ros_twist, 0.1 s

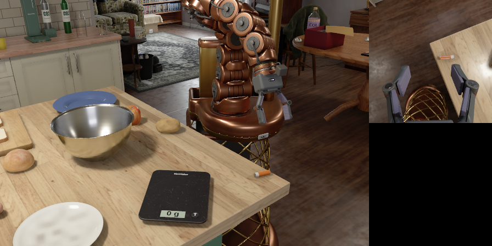R 514 60 157, 51 16 -84, 29 -96 -1, 72. Camera 1441 -211 586, -91 1 -43, 2 100 -2

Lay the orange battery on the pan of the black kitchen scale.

twist: {linear: {x: 0.098, y: -0.076, z: -0.165}, angular: {x: 0.00, y: 0.00, z: 0.00}}
gripper: {position: 0.072}
